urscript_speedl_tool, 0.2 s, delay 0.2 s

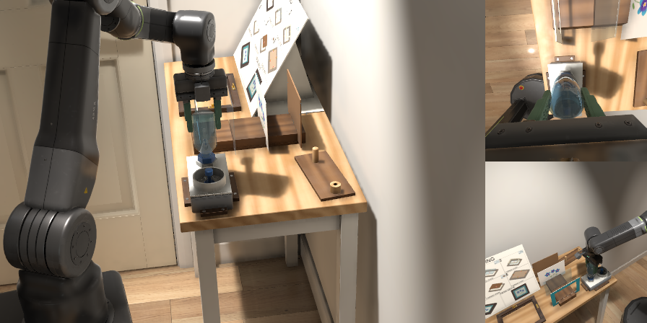R -127 843 1583, 0 100 -1, 99 0 15, 51. Base. Camera 989, -3 51 86, 100 5 0

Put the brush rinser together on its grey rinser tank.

speedl(in_tool([0.000, 0.000, 0.000, 0.01, 0.00, 0.03]), a=5)
rq_move(101)
set_base([0.000, 0.000, 0.00])
